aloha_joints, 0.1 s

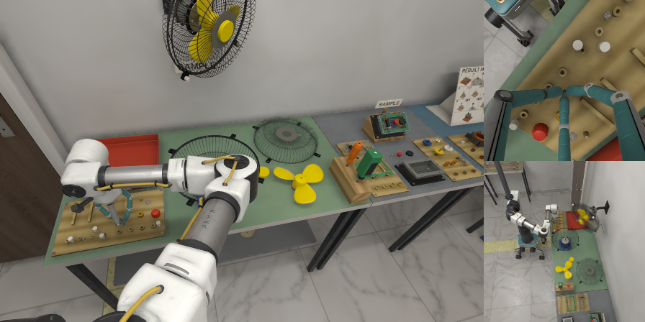R joints 79 29 -91 119 75 -89 71, 473 -5 849, 0 0 -100, 94 35 0, 6, tips 0 -10 199, 8 5 199, -8 4 200. Torso joints 348. Base. Camera 9 -314 1601, 69 -10 -72, -9 -99 6
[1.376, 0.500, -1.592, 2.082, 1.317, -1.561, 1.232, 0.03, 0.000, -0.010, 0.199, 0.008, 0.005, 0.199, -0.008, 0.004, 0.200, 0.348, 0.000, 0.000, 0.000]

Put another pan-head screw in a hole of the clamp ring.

[1.453, 0.577, -1.537, 2.123, 1.423, -1.601, 1.186, 0.00, 0.000, -0.008, 0.198, 0.005, 0.003, 0.198, -0.004, 0.003, 0.198, 0.347, 0.000, 0.000, 0.000]
